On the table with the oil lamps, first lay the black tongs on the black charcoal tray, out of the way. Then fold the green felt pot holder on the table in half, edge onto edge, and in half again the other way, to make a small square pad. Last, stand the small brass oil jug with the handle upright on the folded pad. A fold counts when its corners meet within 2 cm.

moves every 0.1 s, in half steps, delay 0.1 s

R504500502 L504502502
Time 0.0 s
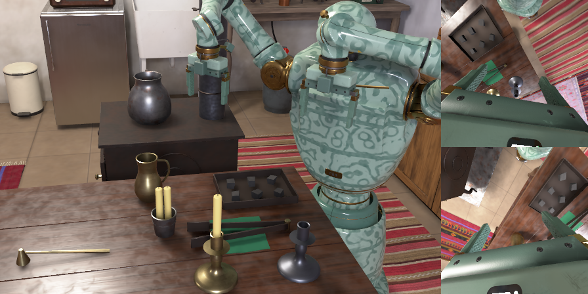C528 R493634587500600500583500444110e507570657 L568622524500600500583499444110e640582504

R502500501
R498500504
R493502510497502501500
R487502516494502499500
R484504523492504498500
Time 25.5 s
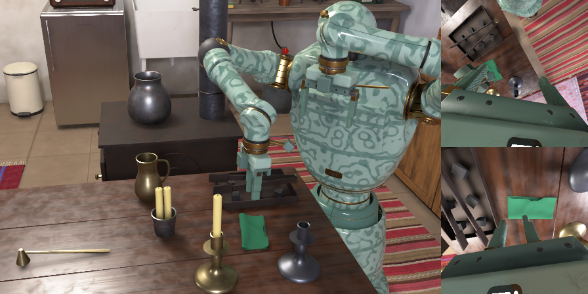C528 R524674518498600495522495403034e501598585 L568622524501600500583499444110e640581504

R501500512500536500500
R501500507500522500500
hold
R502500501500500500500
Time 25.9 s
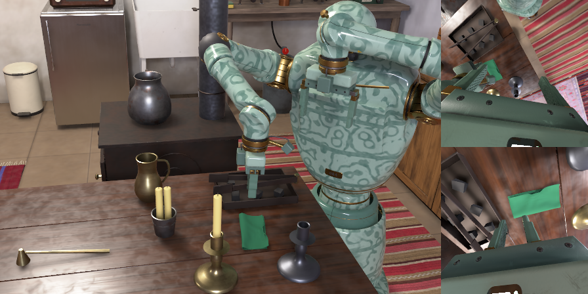C528 R523674521497600495498495400034e501595586 L568622524501600500583499444110e640581504

hold
R504504500
R502524501500500500500
R499546502
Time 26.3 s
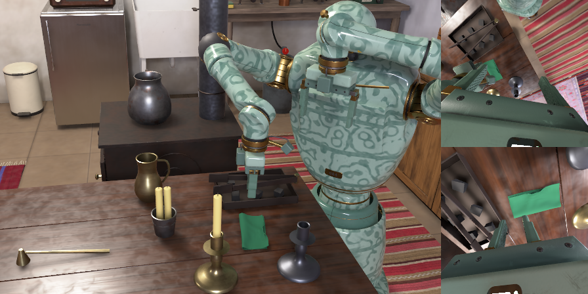C528 R523675520497600494498494400034e501595586 L568622524501600500583499444110e640581504

R497560501500502500500
R499564502
R502558501
R502550501
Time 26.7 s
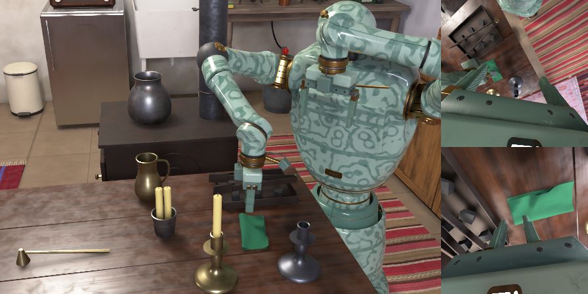C528 R522687521497600495498495400034e500601584 L568623524501600500583499444110e640581504

R502538501
R502526501
R504514500
R503510499500502500494
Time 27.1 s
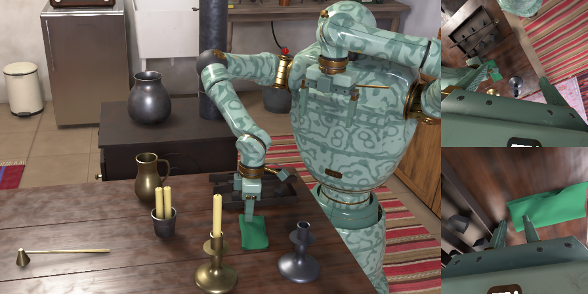C528 R522694521497600495498495400034e500606582 L568622525501600500583499444110e640581504

R504510497
R503510490
R502510488497500501494
R503510486
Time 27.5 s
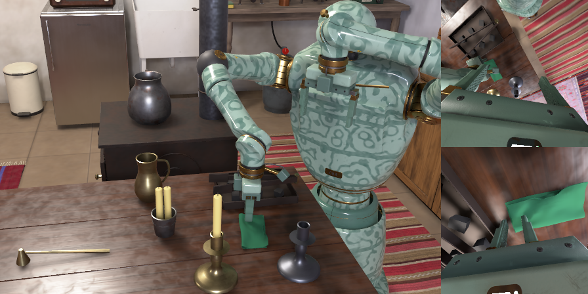C528 R522694520497600495497495400024e500606582 L568622525501600500583499444110e640581504

R502510488498500499494
R503510486
R501510489500500500494
R502510492
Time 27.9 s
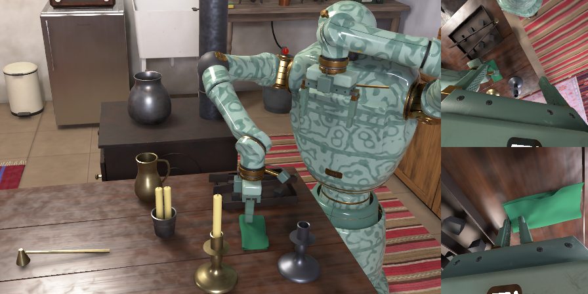C528 R522694518498600495497495400012e501607581 L568622524501600500583499444110e640582504

R503510495499500502497
L503502499
R502510501500500500497
hold
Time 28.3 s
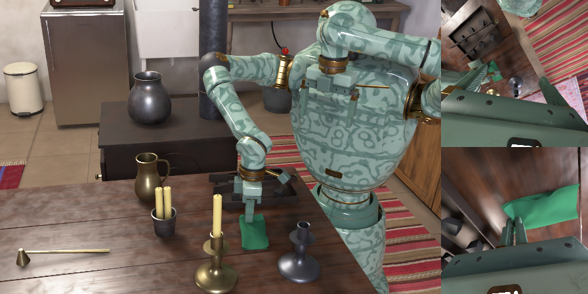C528 R522694517497600494497494400003e501607580 L568622525501600500583499444110e640581504

hold
R502506501
R502490496504500502500
R501470489504500500500
R503452477
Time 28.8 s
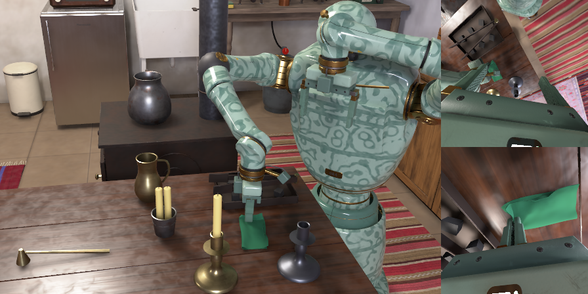C528 R522693517497600495497495400003e501607580 L568623524501600500583499444110e640581504

R503448468502500501500
R502456461504500502500
R502466456504500500500
R501480471
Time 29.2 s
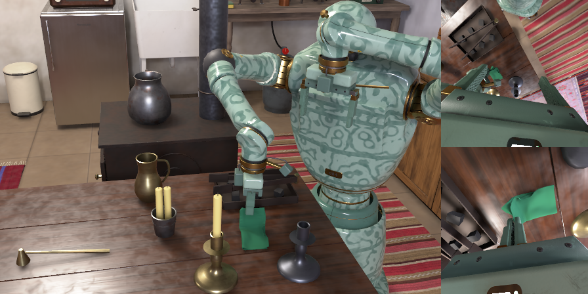C528 R522682509497600498497498400003e508605575 L568622524501600500583499444110e640581504

R503494490
hold
hold
R503504477
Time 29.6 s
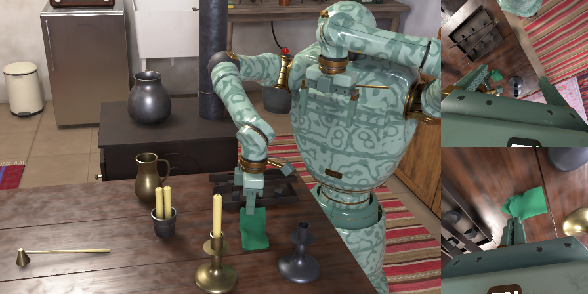C528 R522680507497600498497498400003e508605574 L568622524501600500583499444110e640581504

R502508454497498501500e514546473
R504514444497496501500e524554467
R504518445497494501500e534550466
R504526448
